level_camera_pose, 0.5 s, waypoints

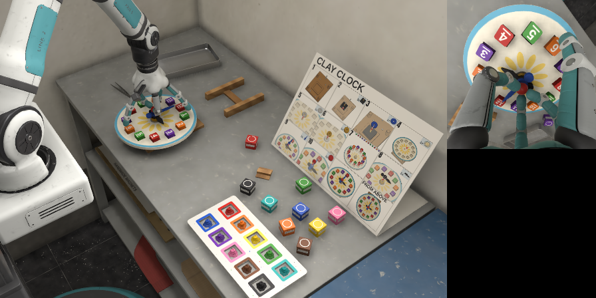R -237 974 1210, 0 100 0, -34 0 94, 16, tips 0 -16 132, 94 -30 143, 10 13 132, -9 13 133, -94 -31 143. Base. Camera 1838, -2 69 73, 100 3 0
R441744553500600500466500594016t500500500i500500500m500500500r500500500l500500500 B500500500

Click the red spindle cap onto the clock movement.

R441744553500600500466500594001t500503498m497498498r502498498
